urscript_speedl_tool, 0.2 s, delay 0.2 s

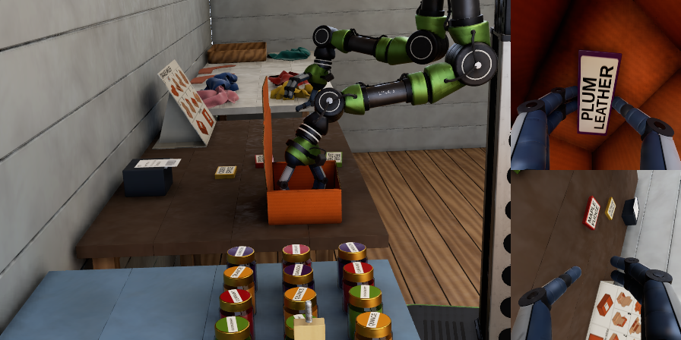R 108 390 2191, -68 59 -44, -50 -81 -33, 42, tips 0 -30 145, 12 29 147, -12 29 147. L 88 525 1591, -5 100 0, -90 -4 -44, 45, tips 0 30 145, 12 -31 146, -12 -31 146. Base. Camera 1326, -1 27 96, 100 5 0

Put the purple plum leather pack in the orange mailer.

speedl(in_tool([0.000, 0.000, 0.000, 0.00, 0.00, 0.00]), a=5) # right
rq_move(171) # right
set_thumb([0.000, 0.000, 0.000]) # right
set_index([0.000, 0.000, 0.000]) # right
set_middle([0.000, 0.000, 0.000]) # right
speedl(in_tool([0.000, 0.000, 0.000, 0.00, 0.00, 0.00]), a=5) # left
rq_move(155) # left
set_thumb([0.000, 0.024, 0.002]) # left
set_index([0.000, -0.019, 0.002]) # left
set_middle([0.000, -0.020, 0.002]) # left
set_base([0.000, 0.000, 0.00])
